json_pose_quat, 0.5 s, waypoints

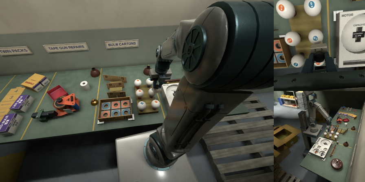R 382 -80 183, 0 1 -100, -9 -100 -1, 25. Base. Camera -3 134 668, 60 -13 -79, -22 -98 0
{"arm": {"position": [0.382, -0.080, 0.183], "rotation": [0.006, -0.999, 0.047, 0.001], "gripper": 0.025}, "base": [0.000, 0.000, 0.000]}

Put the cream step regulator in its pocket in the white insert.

{"arm": {"position": [0.345, -0.278, 0.174], "rotation": [0.003, -0.998, 0.063, -0.003], "gripper": 0.023}}
